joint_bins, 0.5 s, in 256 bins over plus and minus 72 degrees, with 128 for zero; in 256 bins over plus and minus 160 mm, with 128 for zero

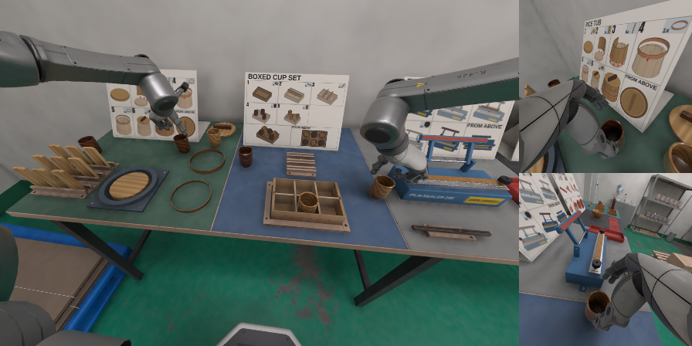R joints 111 63 -116 104 -97 92 -13, 583 -341 108, 31 -8 -95, -25 -97 0, 74, tips 11 6 134, 26 96 136, 7 96 135, -11 43 71. L joints 104 67 -114 80 -108 60 -62, 754 412 111, 34 -13 -93, -37 -93 0, 76, tips 11 -5 134, 26 -97 136, 7 -97 136, -11 -43 71. Torso joints 592. Base. Head 6 43. Camera 138 10 495, 72 8 -69, 11 -99 0

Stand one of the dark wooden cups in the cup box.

123 125 126 127 125 122 134 147 129 132 128 128 123 128 128 121 128 128 128 128 128 128 128 128 128 128 128 186 128 128 128 128 128 128 128 128 128 128 128 128 128 128 128 128 128 128
